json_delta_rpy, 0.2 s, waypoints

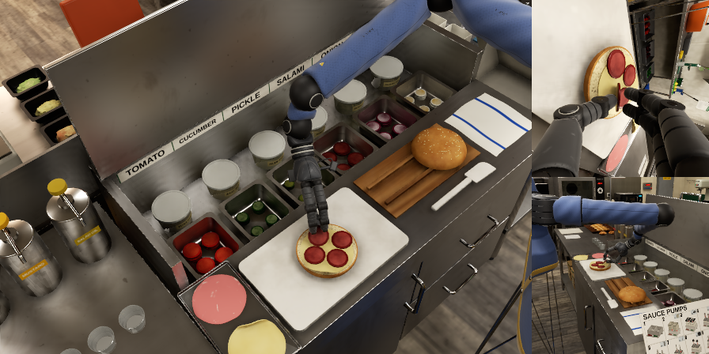R 652 -71 179, -44 66 -60, -33 50 80, 9, tips 0 -17 177, 15 15 178, -15 15 178. Base. Camera 379 702 1369, 30 -57 -77, -92 -39 -7

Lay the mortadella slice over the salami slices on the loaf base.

{"arm": {"position": {"x": 4.8, "y": -7.9, "z": 0.7}, "grip": 0.11, "thumb": {"thumb_x": 0.0, "thumb_y": -3.3, "thumb_z": 0.0}, "index": {"index_x": 0.0, "index_y": 3.3, "index_z": 0.0}, "middle": {"middle_x": 0.0, "middle_y": 3.4, "middle_z": 0.0}}}
